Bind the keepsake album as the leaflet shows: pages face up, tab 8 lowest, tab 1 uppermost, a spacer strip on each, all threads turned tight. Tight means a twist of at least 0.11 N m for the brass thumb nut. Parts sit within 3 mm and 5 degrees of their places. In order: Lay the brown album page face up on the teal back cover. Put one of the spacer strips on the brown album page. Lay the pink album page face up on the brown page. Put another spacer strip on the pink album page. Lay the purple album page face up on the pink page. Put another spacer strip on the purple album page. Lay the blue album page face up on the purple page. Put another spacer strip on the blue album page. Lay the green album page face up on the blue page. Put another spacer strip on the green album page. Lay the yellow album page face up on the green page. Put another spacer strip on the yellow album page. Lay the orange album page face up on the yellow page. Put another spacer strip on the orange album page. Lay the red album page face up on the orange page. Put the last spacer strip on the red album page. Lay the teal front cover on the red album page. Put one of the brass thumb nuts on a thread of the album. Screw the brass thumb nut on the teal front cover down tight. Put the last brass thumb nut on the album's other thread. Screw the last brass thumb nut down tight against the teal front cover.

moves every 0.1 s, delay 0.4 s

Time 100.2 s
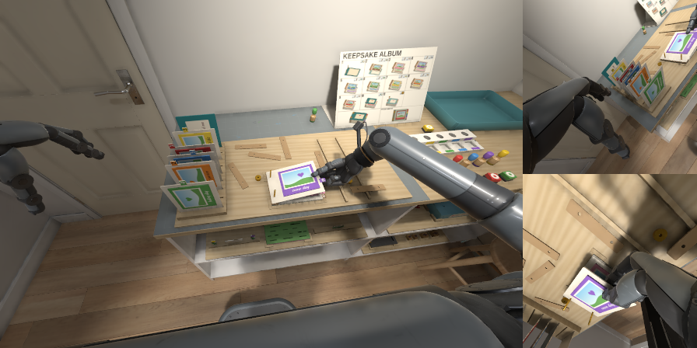C552 R545631349404526489526596507002t517537624i524556625m506556625r486542556e620581268 L417570301500600500480500402096t517513622i529394623m506393625r482393621e399516191 E492552

Ri500504500m500503500r500499505
Rr500499506
Ri500499500r500499505
R501500500500500497500r500499504
R501500500500500494500r500500503
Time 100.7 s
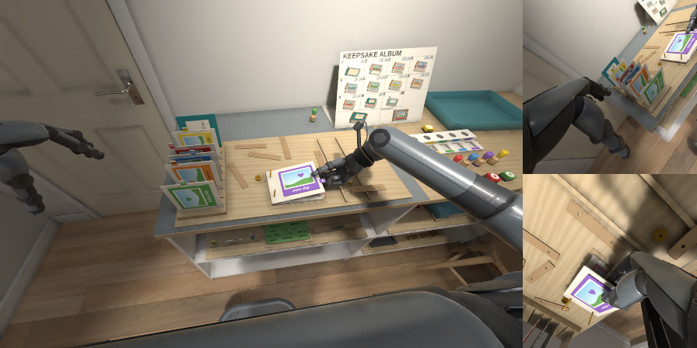C552 R545631349404526489526596507012t517533624i525562625m506561625r487541558e620581268 L417570301500600500480500402096t517513622i529394623m506393625r482393621e399516191 E492552

R501500500500500490500
R501501500501499486500
R503502501501499483500
R505501501501499483500
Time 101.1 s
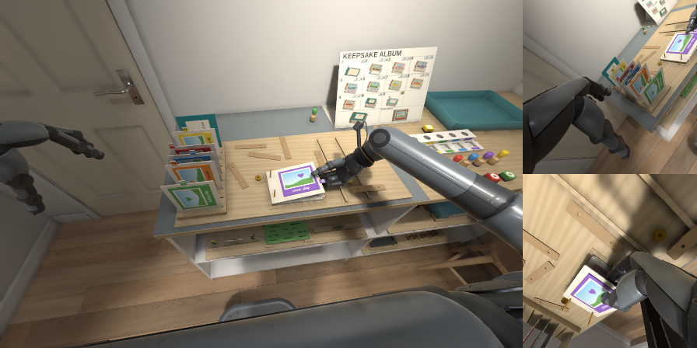C552 R546631349405528489527596507014t516532624i525562625m506562625r487540565e620580269 L417570301500600500480500402096t517513622i529394623m506393625r482393621e399516191 E492552

R509500501501500485500
R512499502501500487500
R515497502501500488500
R515493502501500488500
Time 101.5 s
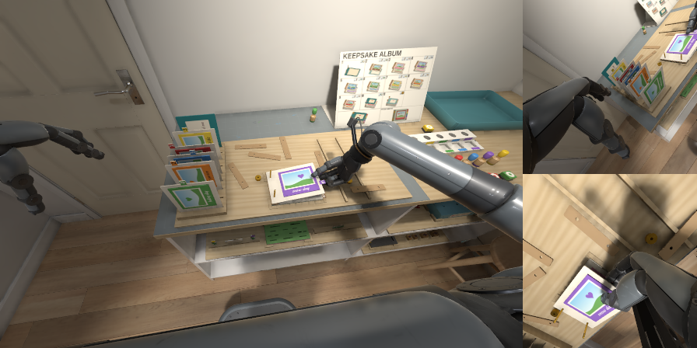C552 R547632350412546488545589508014t516532624i525562625m506562625r487540567e620577272 L417570301500600500480500402096t517513622i529394623m506393625r482393621e399516191 E492552

R513487502502500487500
R510482502503498485500
R506480503503493485500
R502482504504487487500
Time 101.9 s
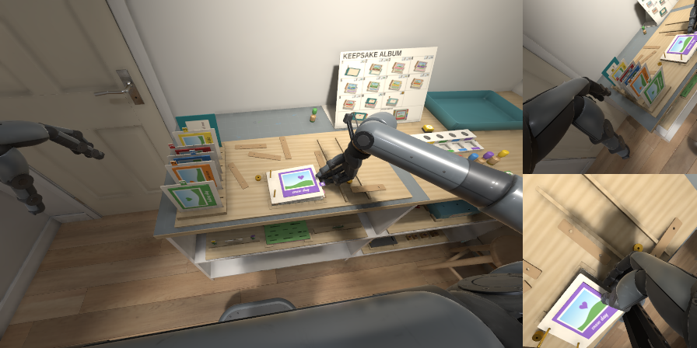C552 R552632350423563489562578509014t516532624i525562625m506562625r487540567e620573274 L417570301500600500480500402096t517513622i529394623m506393625r482393621e399516191 E492552

R499487506505479490500
R498491508505474492500
R497493508505471492500
R496494508505470493500
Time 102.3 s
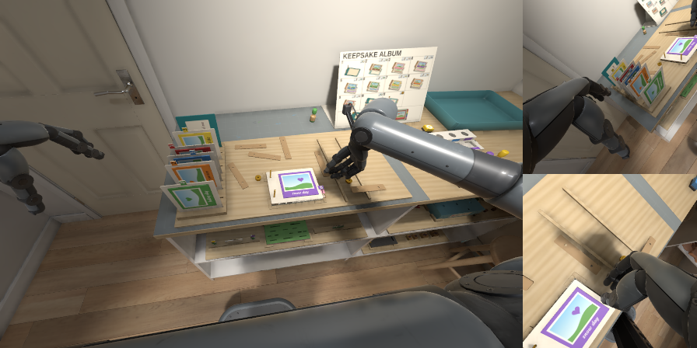C552 R557626352439578489577562515014t516532624i525562625m506562625r487540567e620569278 L417570301500600500480500402096t517513622i529394623m506393625r482393621e399516191 E492552

R495494508505469493500
R496494508505469493500
R496495507506469495500e500493502
R496496507506469496500e503492498
